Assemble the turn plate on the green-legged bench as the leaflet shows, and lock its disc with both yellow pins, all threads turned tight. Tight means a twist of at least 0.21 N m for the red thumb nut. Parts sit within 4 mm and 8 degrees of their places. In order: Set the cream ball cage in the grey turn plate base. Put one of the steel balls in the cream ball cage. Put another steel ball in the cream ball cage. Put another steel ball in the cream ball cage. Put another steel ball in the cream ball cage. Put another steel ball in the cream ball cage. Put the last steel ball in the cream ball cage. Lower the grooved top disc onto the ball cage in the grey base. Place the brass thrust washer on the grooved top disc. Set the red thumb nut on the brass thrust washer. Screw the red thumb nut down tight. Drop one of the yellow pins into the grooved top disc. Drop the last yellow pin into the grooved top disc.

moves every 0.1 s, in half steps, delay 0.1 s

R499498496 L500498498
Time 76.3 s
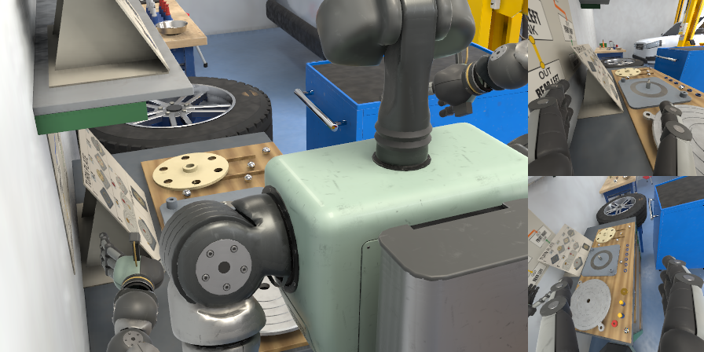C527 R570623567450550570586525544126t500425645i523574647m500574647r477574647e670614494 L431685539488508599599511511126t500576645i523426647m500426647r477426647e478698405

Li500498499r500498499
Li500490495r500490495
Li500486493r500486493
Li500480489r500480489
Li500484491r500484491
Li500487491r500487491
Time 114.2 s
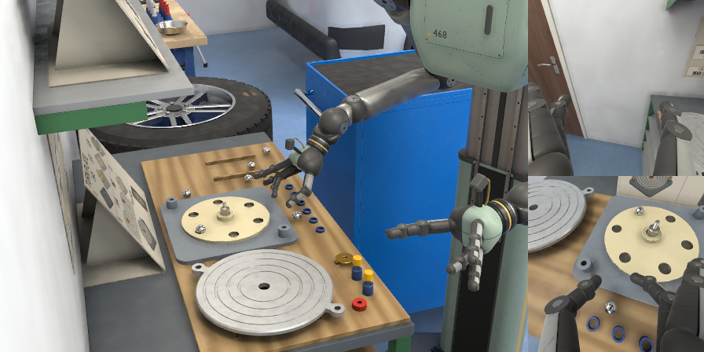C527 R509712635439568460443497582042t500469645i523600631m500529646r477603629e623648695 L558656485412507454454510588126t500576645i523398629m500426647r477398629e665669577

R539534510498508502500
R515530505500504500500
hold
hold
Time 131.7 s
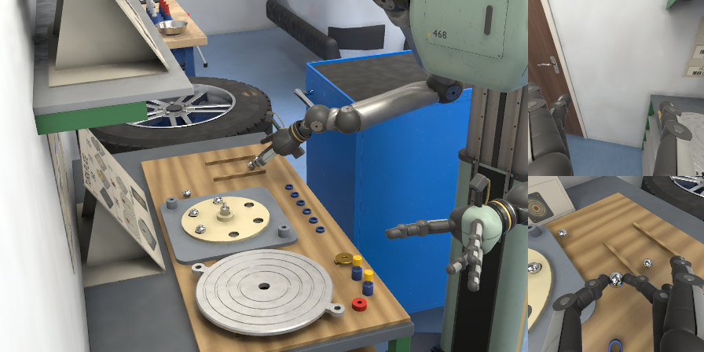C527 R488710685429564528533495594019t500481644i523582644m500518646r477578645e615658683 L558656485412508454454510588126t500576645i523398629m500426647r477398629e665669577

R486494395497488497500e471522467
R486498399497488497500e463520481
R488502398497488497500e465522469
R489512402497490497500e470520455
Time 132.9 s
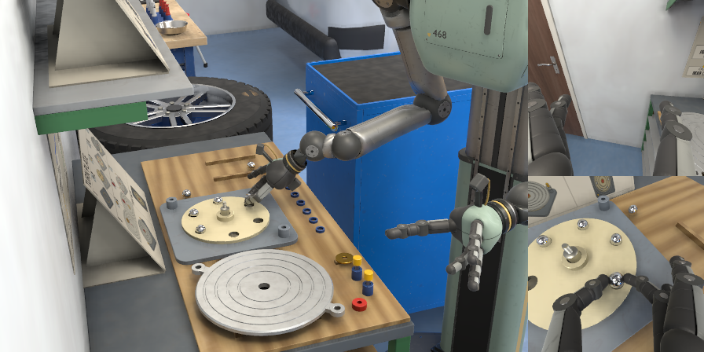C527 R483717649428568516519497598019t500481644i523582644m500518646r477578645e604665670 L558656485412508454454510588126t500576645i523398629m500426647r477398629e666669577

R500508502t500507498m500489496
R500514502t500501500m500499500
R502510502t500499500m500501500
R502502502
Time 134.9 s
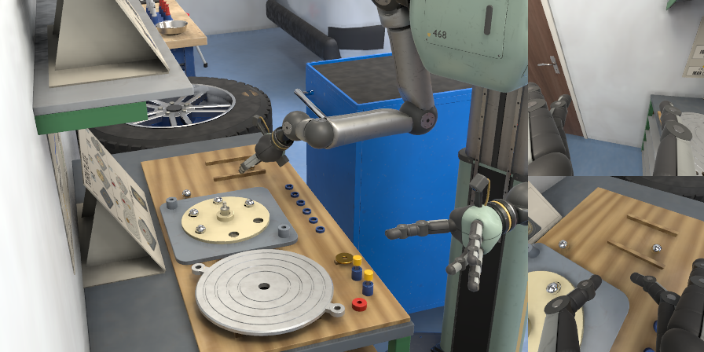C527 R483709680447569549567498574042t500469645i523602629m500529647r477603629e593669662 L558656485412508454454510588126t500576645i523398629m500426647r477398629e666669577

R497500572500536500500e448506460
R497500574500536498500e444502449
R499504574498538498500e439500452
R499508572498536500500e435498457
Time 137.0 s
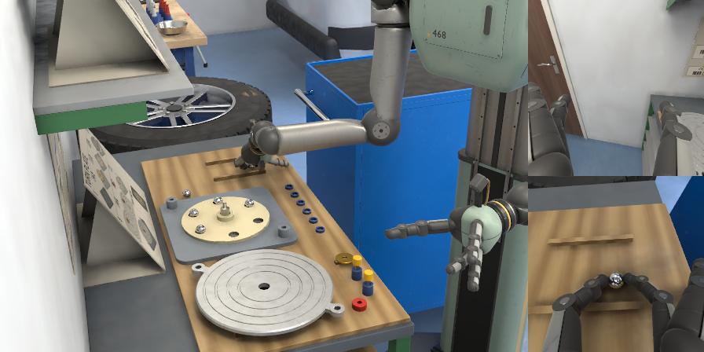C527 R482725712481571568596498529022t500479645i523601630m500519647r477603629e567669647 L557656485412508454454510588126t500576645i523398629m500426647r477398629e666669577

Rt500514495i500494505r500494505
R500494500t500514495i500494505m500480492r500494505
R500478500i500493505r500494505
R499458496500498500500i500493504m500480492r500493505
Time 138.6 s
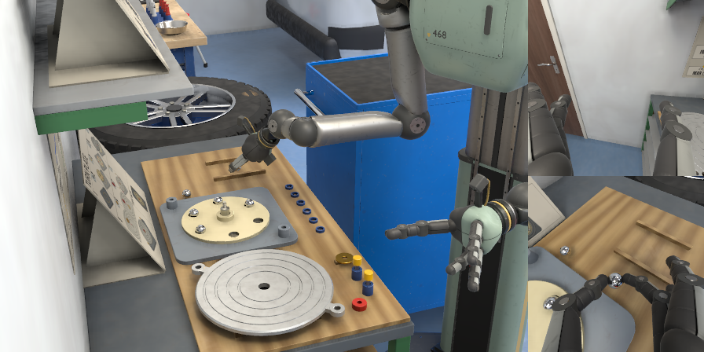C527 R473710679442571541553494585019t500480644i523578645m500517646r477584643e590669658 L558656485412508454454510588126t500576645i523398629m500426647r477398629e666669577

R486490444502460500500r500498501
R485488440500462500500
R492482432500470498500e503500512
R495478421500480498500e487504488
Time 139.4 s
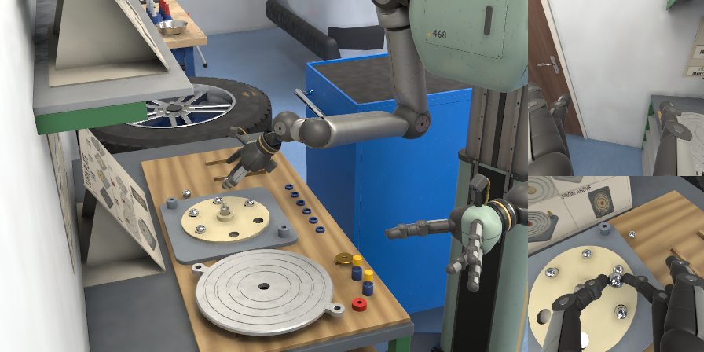C527 R470705644434572522524492597019t500480644i523578645m500517646r477582644e585670653 L557656485412508454454510588126t500576645i523398629m500426647r477398629e666669577

R513502391502508498500e442498449
R514512393501508496500e442494451
R512528405501508496500e450490456
R510544420e463490461
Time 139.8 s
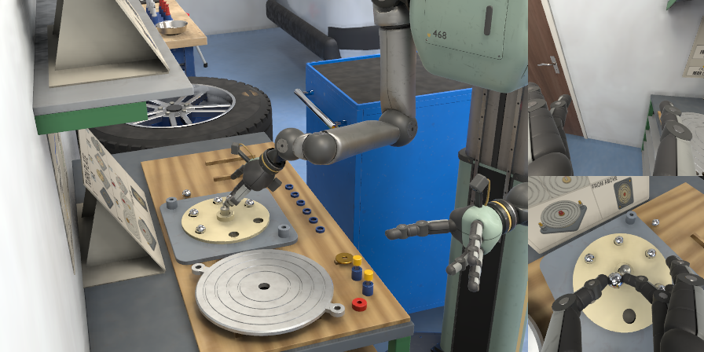C527 R473707620437573527529490595019t500480644i523578645m500517646r477582644e573668643 L558656485412508454454510588126t500576645i523398629m500426647r477398629e666669577

R506548452500504498500e481494478
R503542483
R502526498
hold
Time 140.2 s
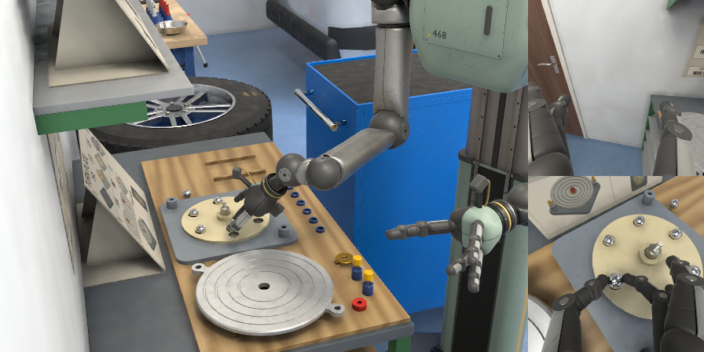C527 R474717611439574529532489594019t500480644i523578645m500517646r477582644e571668640 L558656485412508454454510588126t500576645i523398629m500426647r477398629e666669577

hold
hold
hold
R500508502t500507498m500490497
R500514502t500501500m500499500
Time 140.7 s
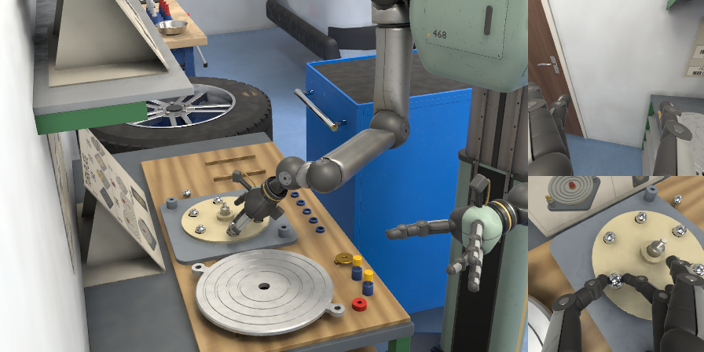C527 R474717611439574529532490594019t500480644i523578645m500517646r477582644e571668640 L558656485412508454454510588126t500576645i523398629m500426647r477398629e666669577

R501510504t500499500m500501500
R500502502
Rt500499499m500500499
Rt500499500m500500499
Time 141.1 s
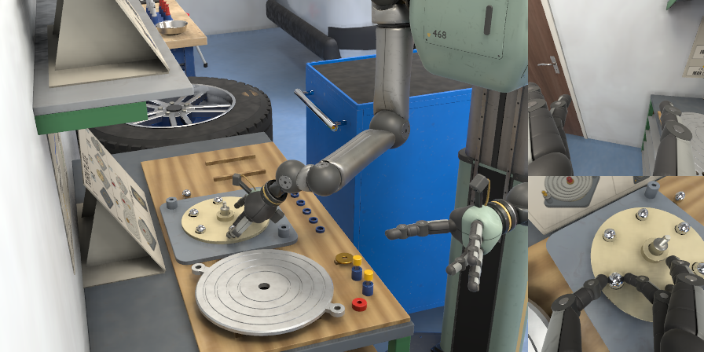C527 R474719611439574529532490594023t500479645i523578645m500519646r477582644e571668640 L558656485412508454454510588126t500576645i523398629m500426647r477398629e666669577

Rt500494500i500509495m500506500r500508495
R500496502t500491501i500514492m500510501r500512492
R501480504i500514492r500513492
R495462507500498500500i500513492r500512491
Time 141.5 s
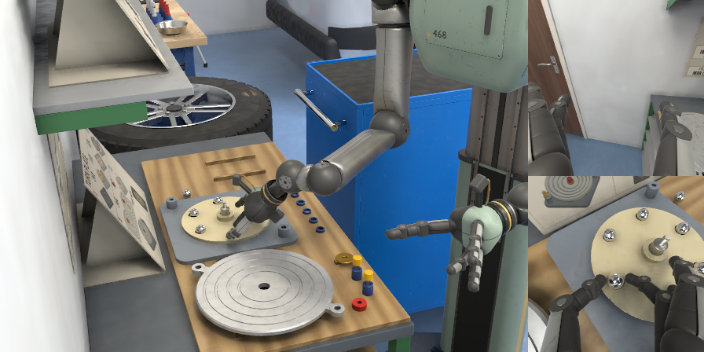C527 R474718612439574529532490594033t500473645i523587640m500525646r477590639e571668640 L558656485412508454454510588126t500576645i523398629m500426647r477398629e666669577

R475454526498494500500i500510493m500503500r500510492e497502505
R454454551496490499500i500509494e503502503
R439464568495488497500i500507494e499504513
R432478574496488499500r500502498
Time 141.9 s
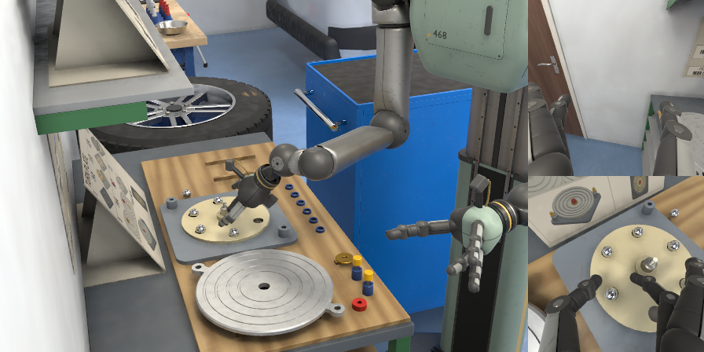C527 R467709619438575524526491596041t500470645i523599632m500529647r477601631e571668642 L558656485412508454454510588126t500576645i523398629m500426647r477398629e666669577

R428484577496486499500
R430488576494486499500i500502499
R436496573494492499500
R449506566496500499500
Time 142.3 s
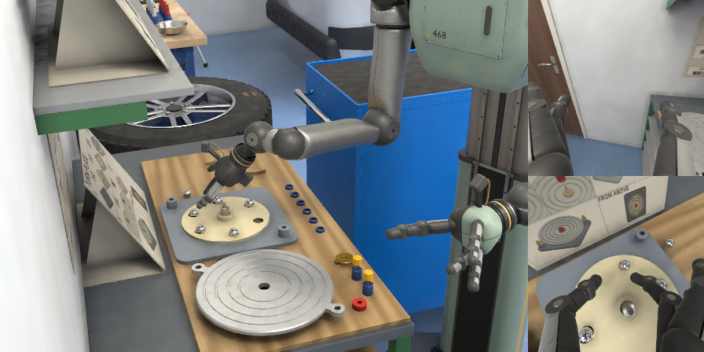C527 R451707635437576515517495598041t500470645i523603629m500529647r477602629e566670652 L557656485412508454454510588126t500576645i523398629m500426647r477398629e666669577

R466510552496514499500e473498508
R484508540496528501500e468494495
R490504537496536501500e462492486
R491502537498538498500
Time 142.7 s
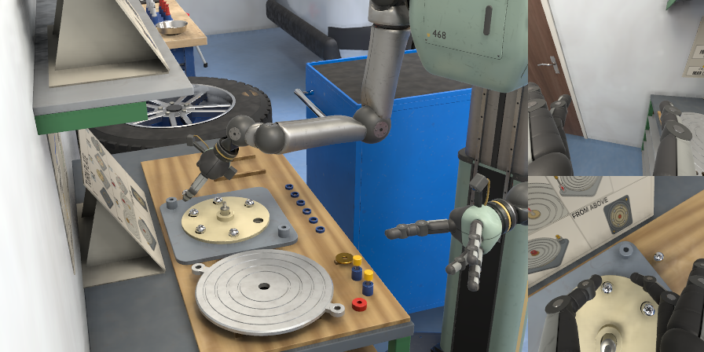C527 R444709646440577521530497595042t500470645i523603629m500529647r477602629e559669651 L557656485412508454454510588126t500576645i523398629m500426647r477398629e666669577

R492502539498536498500
R490502539498536500500
R490502539498538498500
R491502537498536498500
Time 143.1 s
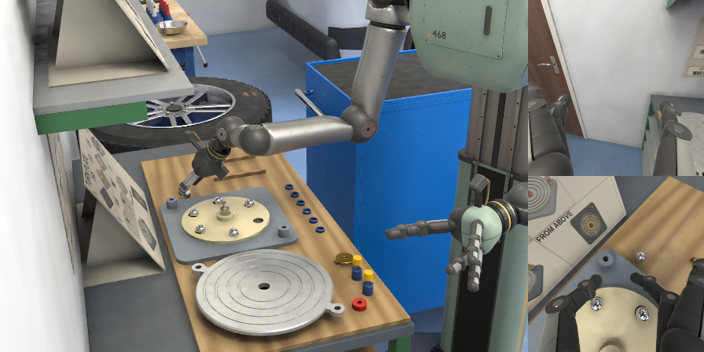C527 R442710654448578535555499583042t500470645i523603629m500529647r477602629e549666646 L557656485412508454454510588126t500576645i523398629m500426647r477398629e666669577

R490502537498536498500
R490502537498536498500
R490500539498536498500
R491502537498536498500
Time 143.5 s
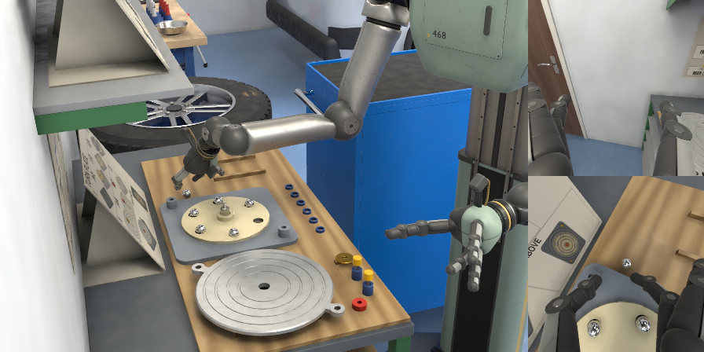C527 R440711662460579546575500566042t500470645i523603629m500529647r477602629e539661642 L557656485412508454454510588126t500576645i523398629m500426647r477398629e666669577

R491508537496534499500
R491516533496532499500
R495526524498522500500
R499530513500512500500
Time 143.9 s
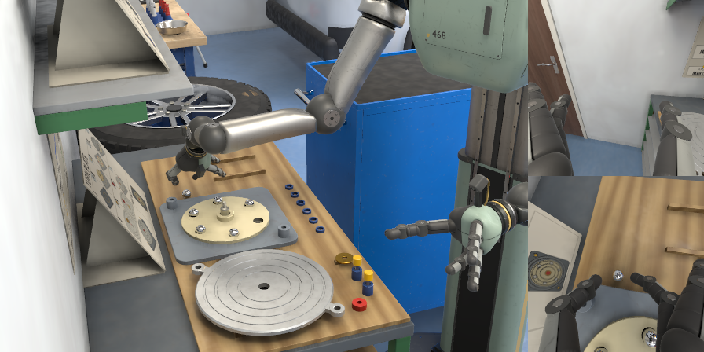C527 R437714670473581552589501545042t500470645i523603629m500529647r477602629e529655640 L557656485412508454454510588126t500576645i523398629m500426647r477398629e666669577

R503518505
hold
R502498500
hold
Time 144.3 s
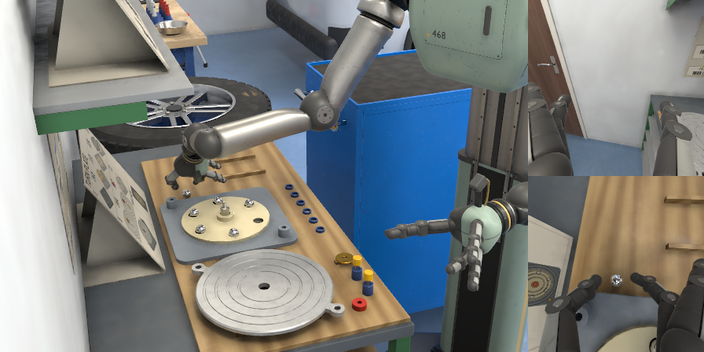C527 R437717671475581553590500543042t500470645i523603629m500529647r477602629e528654640 L558656485412508454454510588126t500576645i523398629m500426647r477398629e666669577

hold
R502516502t500502500m500498500 L496510511501506496500t500498500m500502500
R502532502t500506500m500495500 L489524523502512491500t500495500m500505500
R502534500t500509500m500491500 L479540537501518487500t500492500m500508500
R502524500t500511500m500489500 L472552549503524483500t500490500m500510500
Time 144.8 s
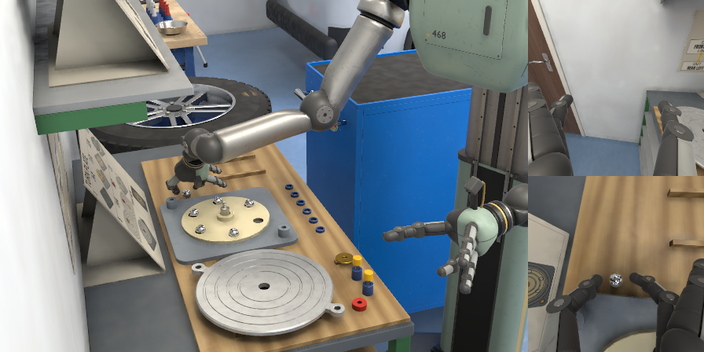C527 R437722671475581553590500543036t500472645i523603629m500526647r477602629e528654640 L555660488410512459460511591125t500572645i523398629m500430647r477398629e667669576

R502514500t500506500m500495500 L467560556504526481500t500490500m500511500
Rt500505499i500499501m500493498r500499501 L465560559504528479500t500491500m500511500
Rt500510497i500496504m500486495r500496503 L466562560504530479500t500493500m500511500
R502498502t500515494i500494505m500478491r500494505 L467562558504528479500t500494500m500511500
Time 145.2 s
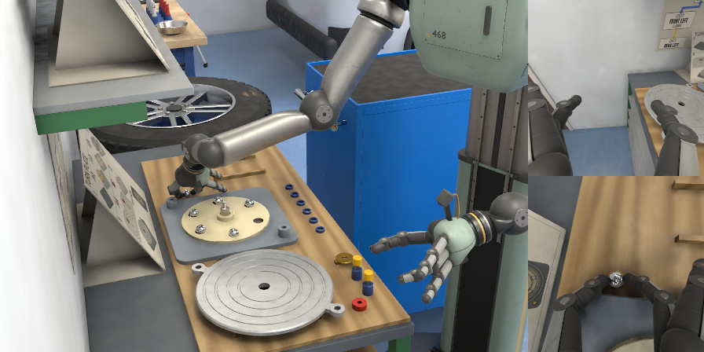C527 R437725671475581553590500543021t500480645i523602630m500519646r477601630e528654640 L547675503406528481484514598099t500560646i523398629m500444647r477398629e669669568

Ri500493506r500494505 L465564559506528478500t500494499m500511500
R502494502t500515494i500494505m500478491r500494505 L465562559506528478500t500493499m500511500
R502478502i500494505r500494505e499502506 L464562559504530479500t500492499m500511500
R505460497500498500500i500493505r500493504 L463562557504528479500t500492500m500512500
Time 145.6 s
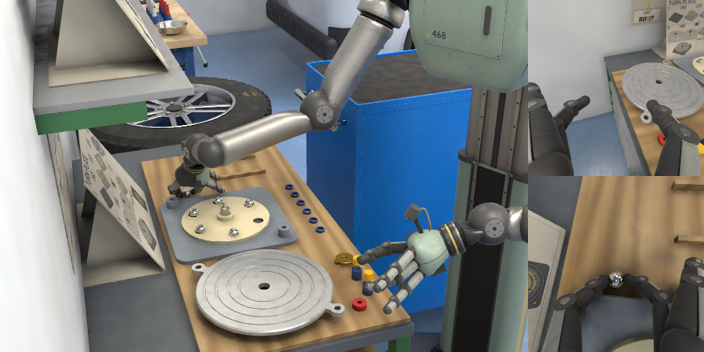C527 R437723671475581553590500543020t500481645i523595636m500518646r477594636e529655641 L539690516410543501507511599079t500553645i523398629m500457647r477398629e665669559

R521442485502490502500r500493504 L463566557504528479500t500491500m500512500
R540438469503480503500r500493504 L467570556504528479500t500491500m500505500
R556448457505472505500i500497502r500493504e585536476 L472572551504526481500t500491500m500505500
R565464449505468505500e602530460 L476570540503520485500t500491500
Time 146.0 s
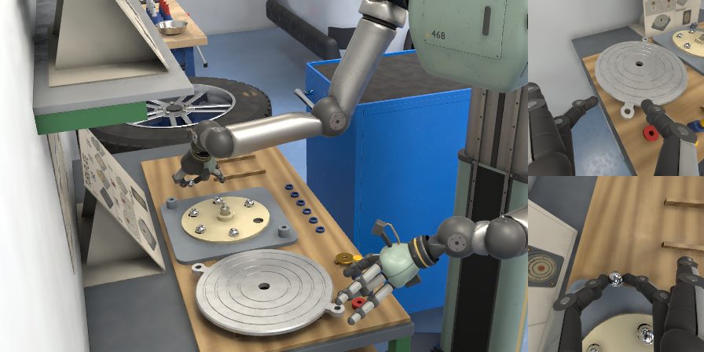C527 R444712665466579550584501554019t500481645i523589640m500518646r477586641e540661639 L531705528419556520528506596061t500545645i523398629m500466647r477398629e655668551

R569478448507466505500i500497502r500494503e611526464 L485558526502512491500t500491500
R567486451507466505500r500494503 L494542511501506496500t500499500m500502500
R565490451507466505500e601524513 L501522506t500496499i500501501m500509498r500501501
R563492452508466507500e589524544 Lt500499500i500500499m500501500r500500499
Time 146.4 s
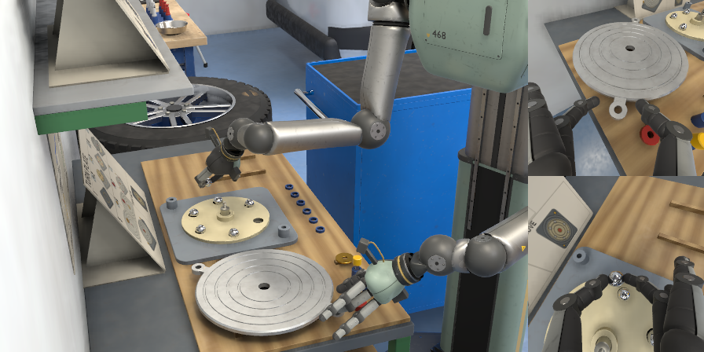C527 R458708653451576543567501574019t500481645i523587641m500518646r477580644e564666636 L529715532423559526534503594052t500539645i523398630m500470647r477398630e650668549

R565494449506464507500e583522562 Lt500495500m500499500
R565496449505464505500e575516566 Lt500498500i500499499m500498500r500499499
R564496447505466505500e573506556 L500498500t500496500i500496496m500497500r500496496
R562498448505466505500e565502558 Li500496496r500496496
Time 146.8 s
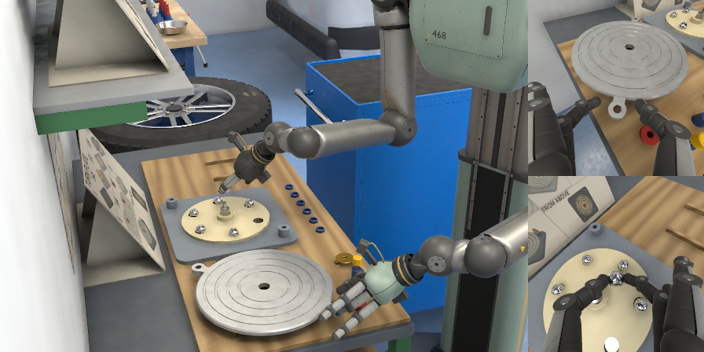C527 R472707642438572532546500589019t500481645i523586642m500518646r477578645e581670649 L529715532423559526534503594048t500536645i523400632m500470646r477400632e650668549

R564504447505464505500e566498560
R561510452505466505500e561494556 Li500496497r500496497
R558528455505468505500
R547542463505472503500
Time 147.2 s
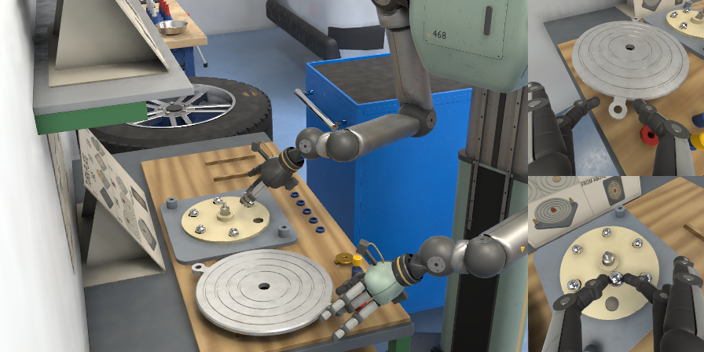C527 R485710631429568518522497597019t500481645i523586642m500518646r477578645e595668662 L529715532423559526534503594048t500534645i523398630m500468646r477398630e650668549

R532546477502482502500 Li500499499r500499499
R512540491
R504524499
hold
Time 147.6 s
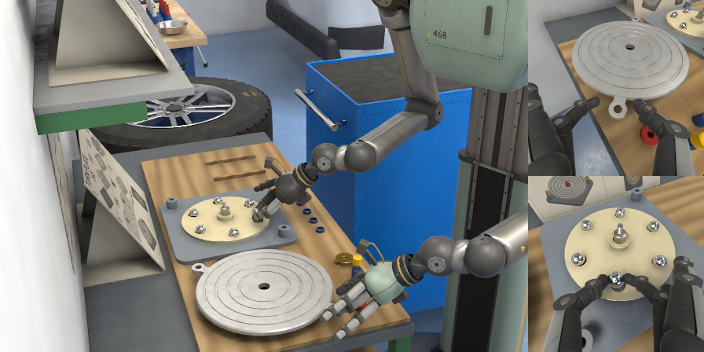C527 R489718627428568513515496599019t500481645i523586642m500518646r477578645e598667666 L529715532423559526534503594048t500534645i523397629m500468646r477397629e650668549

hold
R500498502500498500500
R500498502
hold
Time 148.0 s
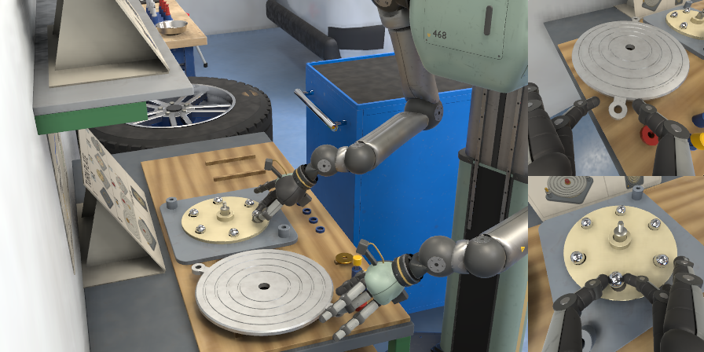C527 R489718627428568513514496599019t500481645i523586642m500518646r477578645e598667667 L529715532423559526534503594048t500534645i523397629m500468646r477397629e650668549

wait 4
L502496502
hold
hold
hold
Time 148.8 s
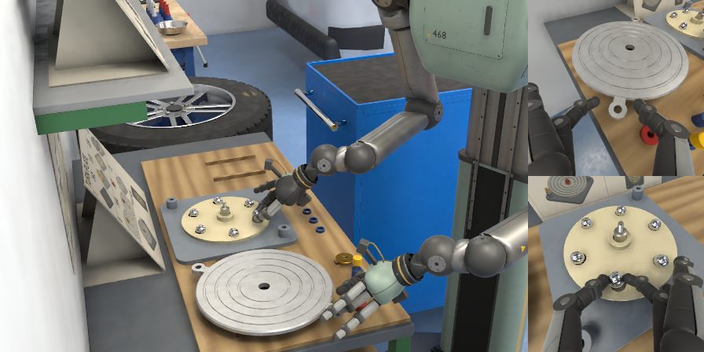C527 R489718627428568513514496599019t500481645i523586642m500518646r477578645e598667667 L529715532423559526534503594048t500534645i523397629m500468646r477397629e650668549

R505502503t500507497m500489496
R509506504t500501500m500499500
R507506503t500499500m500501500
R502504502
R500502502t500499500m500500499
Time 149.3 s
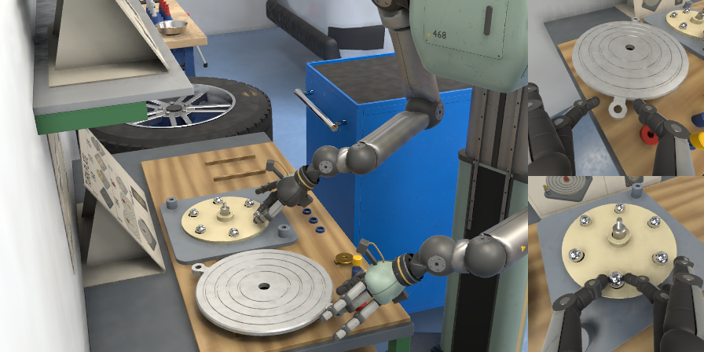C527 R490719628428568513514496599023t500479645i523586642m500520647r477578645e599667667 L529715532423559526534503594048t500534645i523397629m500468646r477397629e650668549

Rt500499500m500500499 L500498502
R502500502t500495500i500504498m500505500r500506497
R502496502t500491500i500508494m500509501r500513493
R500480500t500489500i500511492m500511501r500514492
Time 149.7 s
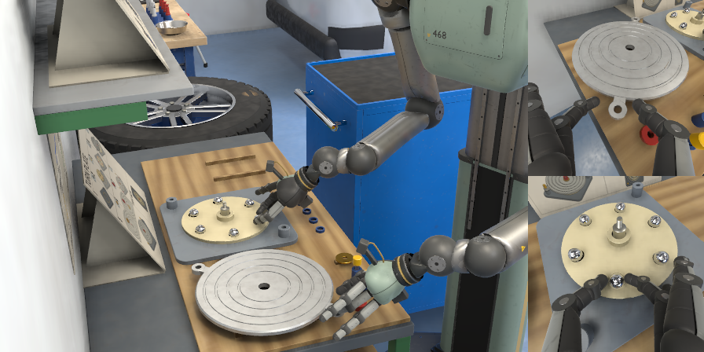C527 R490720628428568513514496599027t500477645i523589640m500522646r477581644e599667667 L529715532423559526534503594048t500534645i523397629m500468646r477397629e650668549

R497462495500498498500i500508494r500513492
R478456472499488494500i500508494r500511492e471508488
R456460448500478490500t500497500r500509493e447514483
R441474435501470487500i500505496r500507494e431514476
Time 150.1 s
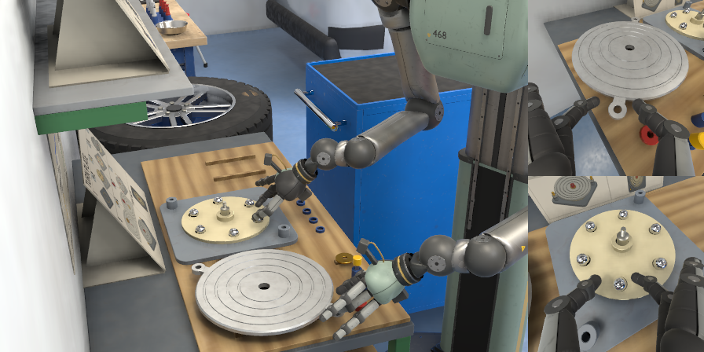C527 R487712623429570508508496600045t500468645i523597634m500531647r477596634e593669665 L529715532423559526534503594048t500534645i523397629m500468646r477397629e650668549

R438486429501468485500i500504496r500505496e427512475
R437494426499470484500i500504496e423510467
R439496423498474482500e421504454
R439496417498486480500e412496433
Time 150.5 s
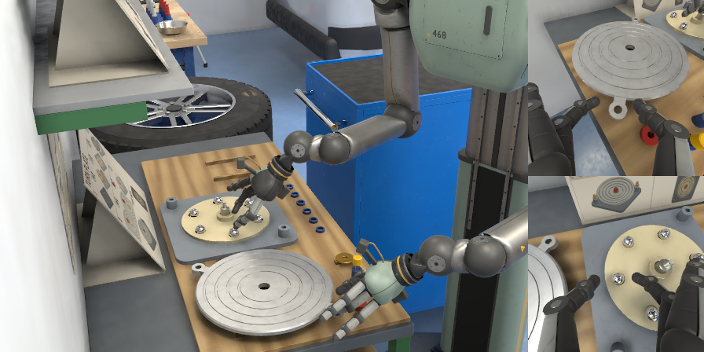C527 R473710607437577493485496599046t500467645i523599633m500531647r477602629e577671657 L529715532423559526534503594048t500534645i523397629m500468646r477397629e650668549

R441496414496500480500e405486418
R450496419496514480500
R465494432498526482500
R476492444499532486500
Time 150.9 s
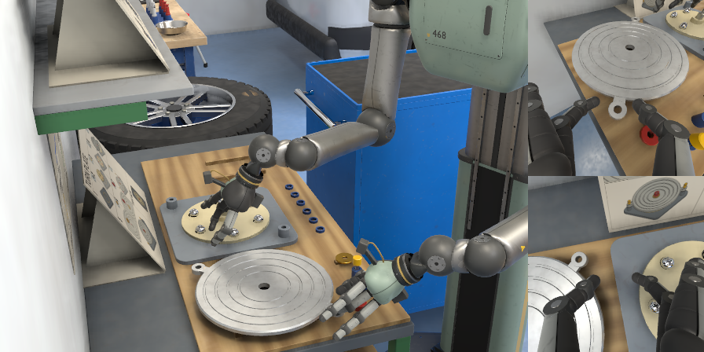C527 R461710589449586493488500599046t500467645i523599633m500531647r477603629e557666639 L529715532423559526534503594048t500534645i523397629m500468646r477397629e650668549

R482494455499534488500
R485494460499536488500
R486494462500536490500
R486500462500534490500
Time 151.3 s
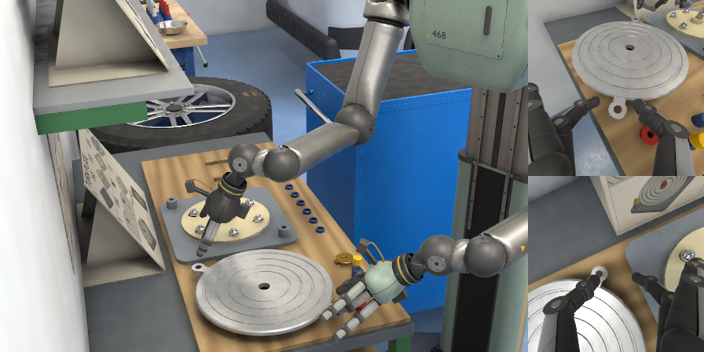C527 R457709580456590504511501599046t500467645i523599633m500531647r477603629e547658626 L529715532423559526534503594048t500534645i523397629m500468646r477397629e650668549

R487506466498530490500
R493516477498520492500
R497524488499512496500
R499516496
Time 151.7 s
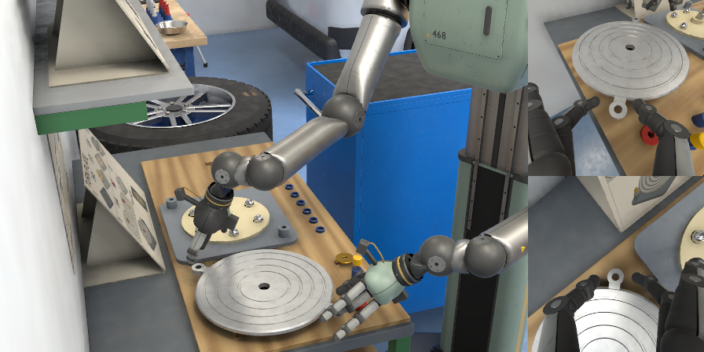C527 R454712573464592513533499595046t500467645i523599633m500531647r477603629e539646612 L529715532423559526534503594048t500534645i523397629m500468646r477397629e650668549

R502506502
hold
hold
hold
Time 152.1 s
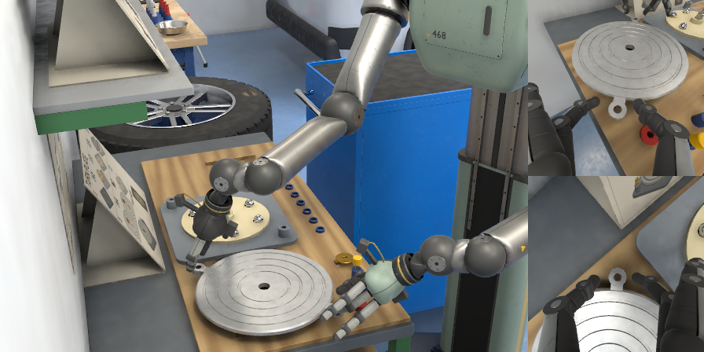C527 R454714572464593513534500594046t500467645i523599633m500531647r477603629e539646612 L529715532423559526534503594048t500534645i523397629m500468646r477397629e650668549

hold
hold
R501498504
hold
R501498504
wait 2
R503514503t500502500m500498500 L505516503t500498500m500501500
R505530505t500505500m500495500 L507530505t500495500m500505500
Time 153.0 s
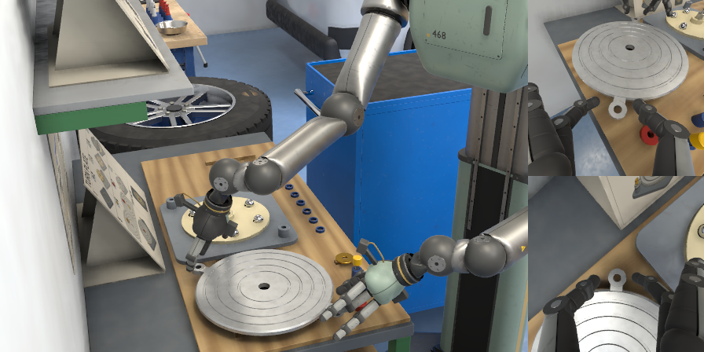C527 R454715573464593513534500594046t500467645i523599633m500531647r477603629e539646612 L529716532423559526534504594047t500533645i523397629m500468646r477397629e651668549

R507532503t500509500m500491500 L506532507t500491500m500508500
R504522501t500511500m500489500 L503524503t500489500m500511500
R502510502t500512500m500488500 Lt500488500m500512500
Rt500503499m500495499 L500502502t500496500m500502500
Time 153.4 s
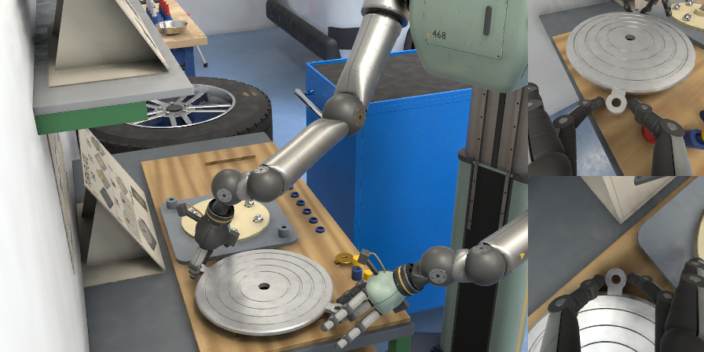C527 R455720573464593513534500594028t500476645i523599633m500522647r477603629e540646612 L530722533423559526534503594029t500524645i523397629m500478647r477397629e650668550

Rt500512495i500502498m500481492r500496503 L500500502t500491497i500503502m500513496r500503502
Rt500522490i500499501m500465481r500494505 Lt500481492i500506505m500529486r500506505
Rt500530485i500496503m500457473r500494505 Lt500471485i500506505m500543474r500506505
Ri500495504m500458475r500494505 Li500506505r500506505
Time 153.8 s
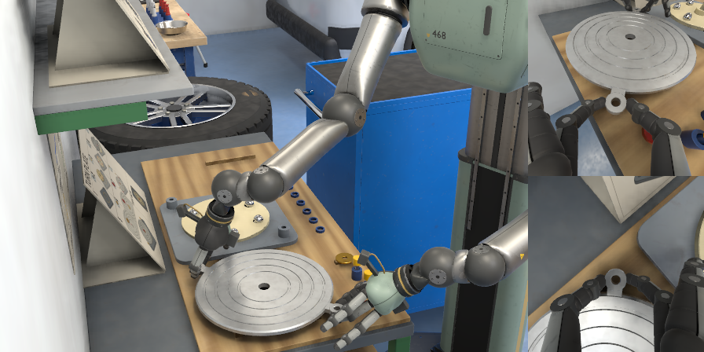C527 R455721573464593513534500594024t500478644i523597634m500520646r477598633e540646612 L530722533423559526534503594024t500522644i523402632m500480646r477402632e650668550

Rt500529486i500494504m500458475r500494505 Lt500470485i500506505m500543475r500506505
Ri500494504r500493505 Lt500471486i500507505r500507505
Rr500493504 Li500507504r500507504
Ri500494504r500493504 Li500507504r500507504
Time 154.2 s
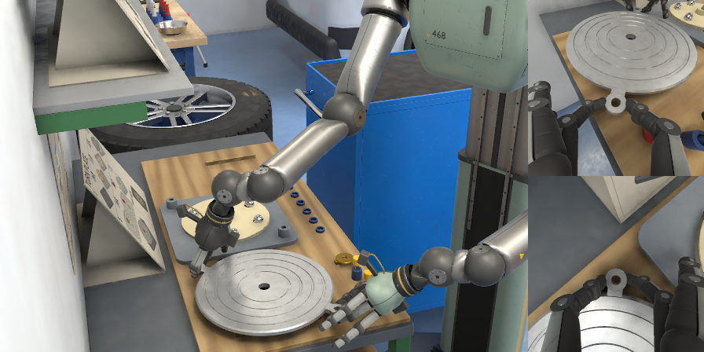C527 R455721573464593513533500594023t500479644i523590639m500520646r477590638e540647612 L530722533423559525534503594024t500521644i523409638m500480645r477409638e650668550

Ri500494503r500493504 Li500507504r500507504
R500494502i500495503r500493504 L502494502i500507504r500507504
R500478502r500493504 L502480502i500507504r500507504
R501458504i500496502r500493503 L503460503i500507504r500507504
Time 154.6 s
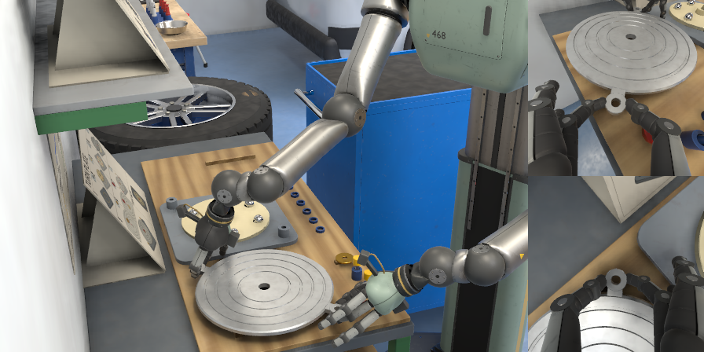C527 R455720573465593513533499594024t500479644i523584642m500520646r477583643e540647612 L530722533424559525534503594024t500521644i523417643m500480646r477417643e651668550

R496436509 L498438509
R496426519e482496510 L498430519
R492428541e476502523 L494434540
R484442561i500498501m500457474e476508532 L487448562
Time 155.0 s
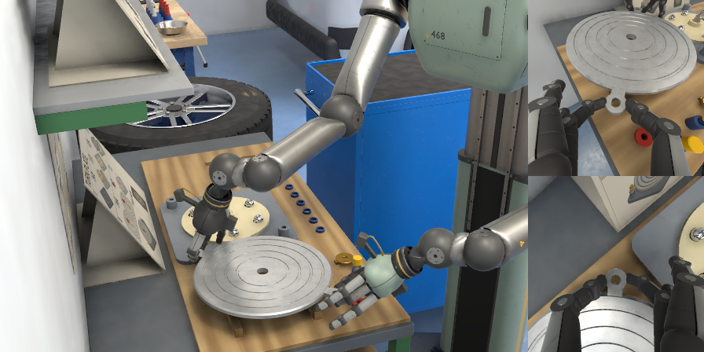C527 R454709577465593513533499594023t500479644i523581644m500520646r477578645e538648616 L529710536423559525533503594024t500521644i523422645m500480646r477422645e652668552

R476464579e478514541 L478468580
R474482589e481518547 L474486589
R473488592e484520550 L472494590
R475488591e487518552 L475494593
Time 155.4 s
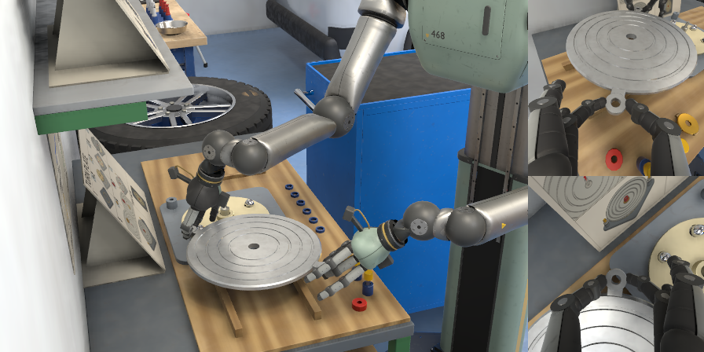C527 R449705592465593513533500594023t500479644i523580645m500520646r477578645e536651624 L524707552423559525533503594024t500521644i523422645m500480646r477422645e651670559

R478490589e490516549 L476494589
R478490589e488516558 L478494589
R476492589e487520574 L477494591
R476490589e491518573 L477494593
